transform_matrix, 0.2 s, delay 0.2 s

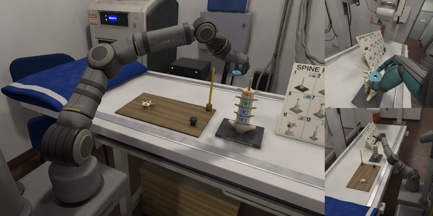R 548 -326 265, 56 3 -83, 5 -100 -1, 19, tips 13 17 104, 13 60 105, 6 38 53. Base. Camera -239 -436 515, 78 41 -47, 47 -88 1
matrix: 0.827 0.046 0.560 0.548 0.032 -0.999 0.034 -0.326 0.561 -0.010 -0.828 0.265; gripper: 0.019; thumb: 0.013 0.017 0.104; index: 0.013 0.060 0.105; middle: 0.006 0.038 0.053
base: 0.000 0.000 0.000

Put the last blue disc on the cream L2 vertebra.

matrix: 0.825 0.001 0.565 0.553 -0.004 -1.000 0.007 -0.376 0.565 -0.008 -0.825 0.273; gripper: 0.004; thumb: 0.014 0.032 0.101; index: 0.015 0.046 0.102
